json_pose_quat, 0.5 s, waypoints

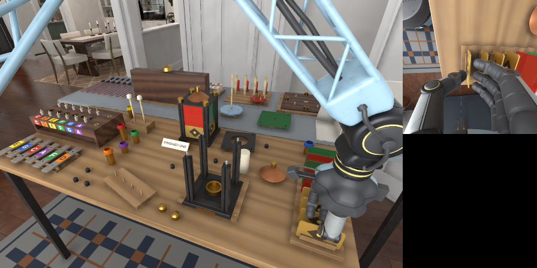R 475 -533 96, 11 -1 -99, 98 -17 11, 12, tips 0 -19 176, 30 17 178, 0 17 178, -30 17 178. Base. Camera 99 -362 541, 81 25 -53, 27 -96 -4
{"arm": {"position": [0.475, -0.533, 0.096], "rotation": [0.040, 0.763, 0.644, 0.039], "gripper": 0.012, "thumb": [0.000, -0.019, 0.176], "index": [0.030, 0.017, 0.178], "middle": [0.000, 0.017, 0.178], "ring": [-0.030, 0.017, 0.178]}, "base": [0.000, 0.000, 0.000]}

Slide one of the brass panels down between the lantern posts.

{"arm": {"position": [0.474, -0.533, 0.077], "rotation": [0.041, 0.762, 0.645, 0.039]}}
